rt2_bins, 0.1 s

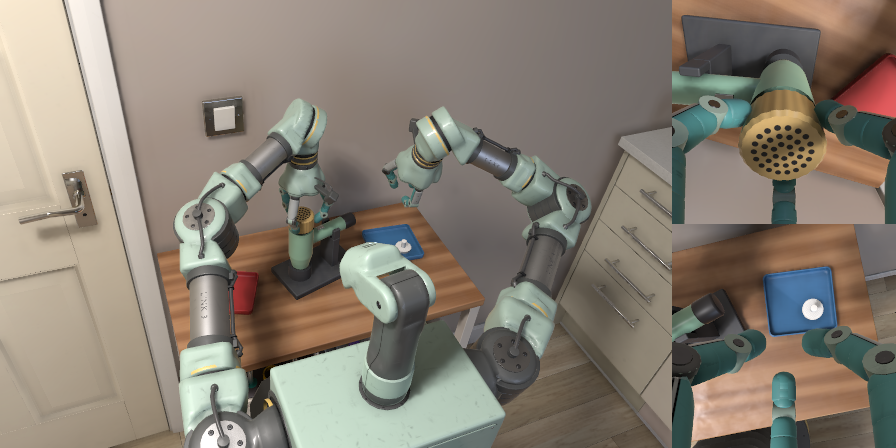R 509 -286 1067, 47 -6 -88, -61 -74 -27, 30, tips 0 -23 146, 20 11 147, -20 11 147. L 546 -64 1007, 0 0 -100, -78 63 0, 48, tips 0 31 146, 28 -17 146, -28 -16 146. Base. Camera -346 254 1821, 69 -31 -66, -36 -93 6

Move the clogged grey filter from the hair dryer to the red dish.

0 128 128 128 128 128 128 202 128 128 128 128 128 128 128 128 128 128 128 129 128 128 130 196 128 128 128 128 128 128 128 128 128 128 128 128
